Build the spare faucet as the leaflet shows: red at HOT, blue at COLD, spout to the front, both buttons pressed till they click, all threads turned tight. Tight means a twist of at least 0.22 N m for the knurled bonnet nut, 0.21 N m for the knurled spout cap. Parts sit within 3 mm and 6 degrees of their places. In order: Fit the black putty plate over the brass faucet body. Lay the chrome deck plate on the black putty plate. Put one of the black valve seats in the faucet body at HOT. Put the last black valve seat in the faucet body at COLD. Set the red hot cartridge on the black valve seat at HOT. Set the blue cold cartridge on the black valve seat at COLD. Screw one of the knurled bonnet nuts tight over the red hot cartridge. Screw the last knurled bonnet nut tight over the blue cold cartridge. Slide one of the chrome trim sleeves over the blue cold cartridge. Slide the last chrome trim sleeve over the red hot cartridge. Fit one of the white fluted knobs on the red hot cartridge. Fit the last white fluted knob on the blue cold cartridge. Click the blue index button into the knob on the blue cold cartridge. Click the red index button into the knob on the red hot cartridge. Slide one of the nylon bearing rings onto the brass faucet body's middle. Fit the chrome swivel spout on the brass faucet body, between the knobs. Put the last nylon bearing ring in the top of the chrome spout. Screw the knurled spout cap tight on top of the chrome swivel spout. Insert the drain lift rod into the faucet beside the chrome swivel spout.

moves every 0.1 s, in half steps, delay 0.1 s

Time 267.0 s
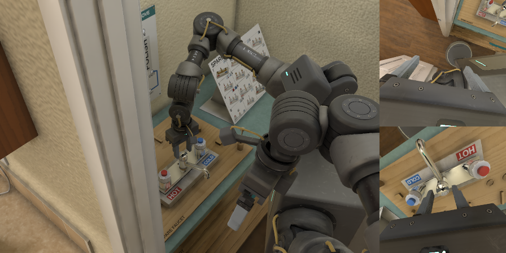C543 R493747476500600499422500437045e514654528 L528645352479598502554510584110e564598289

R500492500
hold
hold
B500500496
B500500486
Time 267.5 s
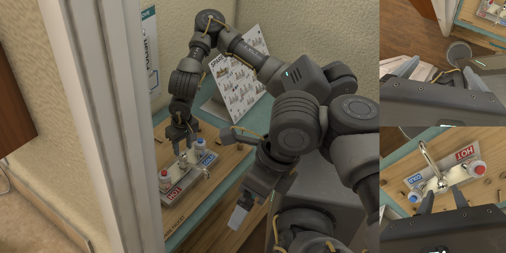C543 R493744476500600499422500437045e515652528 L528646352479598502554510584110e564598289

B500500470
R502500504 B500500455
B500500442
L500500506 B500500432
R502500502 B500500426
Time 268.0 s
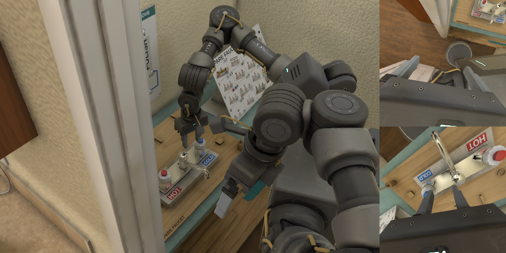C543 R502744487500600500415500447045e530652536 L522646360480598505564510577110e551598292

L500500500 B500500424
B499500427
B499500432
B500500441
B500500453
